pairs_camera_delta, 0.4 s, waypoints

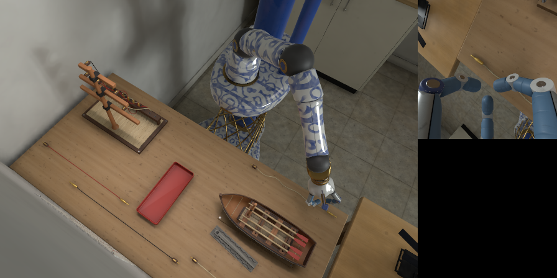R 431 231 1118, 33 64 70, -77 -24 59, 22, tips 0 -19 132, 16 9 132, -16 10 132. Base. Camera 1152, 6 -47 -88

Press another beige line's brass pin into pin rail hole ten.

position x=+28 y=+17 z=+4 rotation rx=-0.4 ry=+0.2 rz=+0.0 grip=+1 thumb thumb_x=+0 thumb_y=+0 thumb_z=+0 index index_x=+1 index_y=+0 index_z=+0 middle middle_x=+0 middle_y=+0 middle_z=+0 | base forward=+0 left=+0 turn_left=+0.0
